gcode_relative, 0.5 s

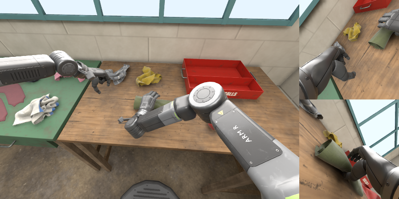R 547 23 836, 61 -42 -67, 75 4 66, 52, tips 14 12 124, 21 79 126, 4 79 126, -13 79 121, -28 82 110. L 544 278 934, 0 0 -100, -89 45 0, 31, tips 15 -15 124, 15 -79 125, 6 -43 75, -10 -40 66, -22 -39 60. Base. Head 4 46. Camera 96 9 1373, 66 5 -75, 7 -100 0

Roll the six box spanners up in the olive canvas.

T1 G91 G1 X-15.6 Y2.9 Z6.0 A0.0 B0.0 C0.0 S70.5
T1 M100 (thumb) 1.2 -9.6 -0.1
T1 M100 (index) 0.1 8.5 0.1
T1 M100 (middle) -0.1 8.3 0.1
T1 M100 (ring) -0.1 8.2 0.0
T1 M100 (little) 0.8 6.0 0.2
T2 G91 G1 X0.0 Y0.0 Z0.0 A0.0 B0.0 C0.0 S31.5
